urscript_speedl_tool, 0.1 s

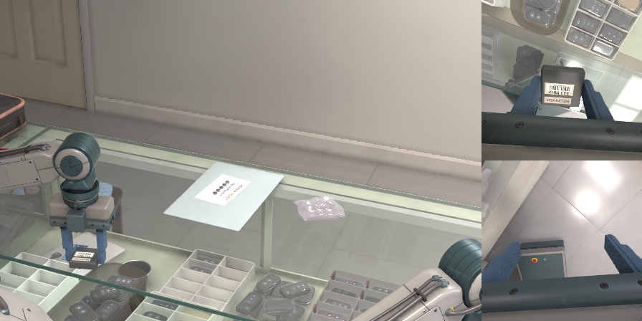R 300 783 836, 0 100 0, 39 0 -92, 110. L -284 846 1280, 0 100 0, 99 0 -11, 51. Camera 1814, 1 45 89, 100 -1 0

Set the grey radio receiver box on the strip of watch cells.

speedl(in_tool([0.000, 0.000, 0.000, 0.00, 0.00, 0.00]), a=5) # right
rq_move(0) # right
speedl(in_tool([-0.001, 0.002, -0.064, 0.00, 0.00, 0.00]), a=5) # left
rq_move(148) # left
